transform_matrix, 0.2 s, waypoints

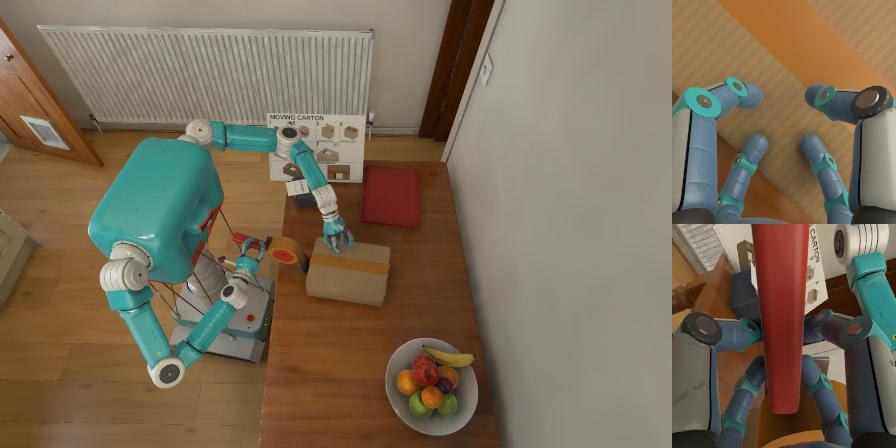R 297 9 910, 5 100 -1, 89 -4 45, 28, tips 0 -21 121, 20 0 120, 0 20 121, -22 0 121. L 600 67 886, 35 -37 -86, -7 -93 37, 42, tips 0 28 123, 28 0 123, 0 -27 123, -27 0 123. Base. Camera 700 -659 2129, -9 55 -83, 98 18 1
right matrix: -0.447 0.893 0.052 0.297 0.035 -0.041 0.999 0.009 0.894 0.449 -0.013 0.910; gripper: 0.028; thumb: 0.000 -0.021 0.121; index: 0.020 0.000 0.120; middle: 0.000 0.020 0.121; ring: -0.022 0.000 0.121
left matrix: 0.933 -0.068 0.355 0.600 0.073 -0.926 -0.370 0.067 0.354 0.371 -0.859 0.886; gripper: 0.042; thumb: 0.000 0.028 0.123; index: 0.028 0.000 0.123; middle: 0.000 -0.027 0.123; ring: -0.027 0.000 0.123
base: 0.000 0.000 0.000

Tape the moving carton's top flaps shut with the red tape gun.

right matrix: -0.350 0.935 0.050 0.318 0.037 -0.040 0.999 0.009 0.936 0.352 -0.021 0.938; gripper: 0.014; thumb: 0.000 0.004 0.104; index: -0.015 0.000 0.093; middle: 0.000 -0.016 0.092; ring: 0.015 0.000 0.092
left matrix: 0.936 -0.063 0.347 0.599 0.074 -0.927 -0.367 0.069 0.344 0.369 -0.863 0.876; gripper: 0.059; thumb: 0.000 0.029 0.123; middle: 0.000 -0.045 0.126; ring: -0.041 0.000 0.126
